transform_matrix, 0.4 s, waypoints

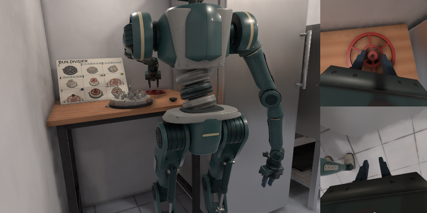R 77 -428 442, 24 2 -97, 7 -100 0, 30. L 723 56 934, 52 -10 -85, -19 -98 0, 46. Base. Camera -830 315 1131, 96 -18 -22, -20 -98 -4
right matrix: 0.967 0.070 0.243 0.077 0.067 -0.998 0.020 -0.428 0.244 -0.003 -0.970 0.442; gripper: 0.030
left matrix: 0.832 -0.189 0.522 0.723 -0.160 -0.982 -0.101 0.056 0.532 0.001 -0.847 0.934; gripper: 0.046
base: 0.000 0.000 0.000

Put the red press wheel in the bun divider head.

left matrix: 0.831 -0.190 0.523 0.723 -0.161 -0.982 -0.101 0.056 0.533 0.000 -0.846 0.910
